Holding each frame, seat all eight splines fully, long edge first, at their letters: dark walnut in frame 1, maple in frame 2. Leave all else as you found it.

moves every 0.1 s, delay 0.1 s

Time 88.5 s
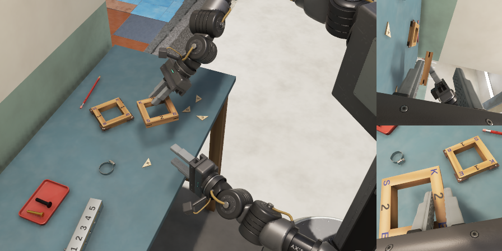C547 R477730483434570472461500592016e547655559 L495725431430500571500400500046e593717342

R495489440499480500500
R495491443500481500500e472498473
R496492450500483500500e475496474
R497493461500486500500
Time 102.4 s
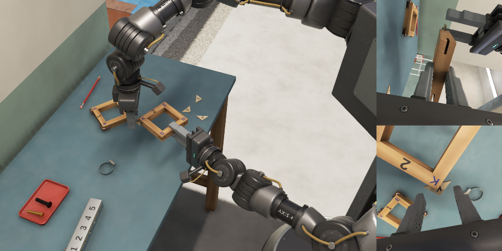C547 R466726461500600500499500400044e512636496 L493725454430500572500400500019e588716363

hold
hold
hold
hold
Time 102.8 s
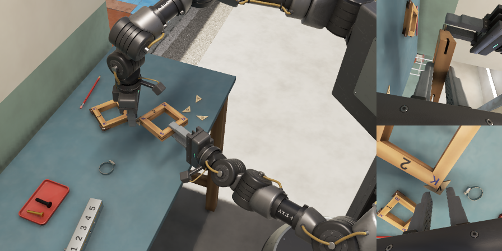C547 R465726461500600500499500400023e512636496 L493725454430500572500400500019e588716363

R501500500
R503500500
R505500500
R506500500
R506500500e501496503
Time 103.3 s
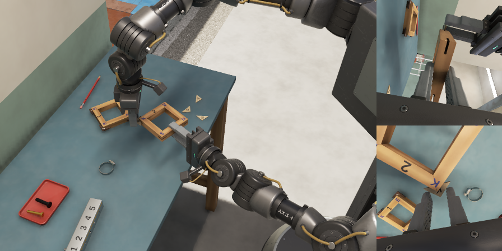C547 R467726461500600500499500400023e512636497 L493725454430500572500400500019e588716363

R505500500
R504499499
hold
hold
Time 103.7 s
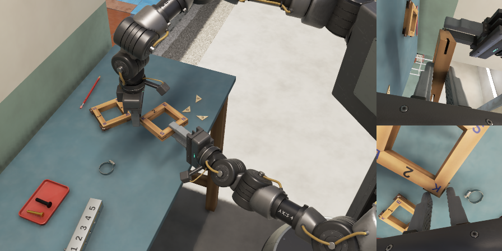C547 R468726461500600500499500400024e512635498 L493725454430500572500400500019e588716363

hold
R496500500
R491499501500499500526
R486493504500495500500
R487487509500487500500
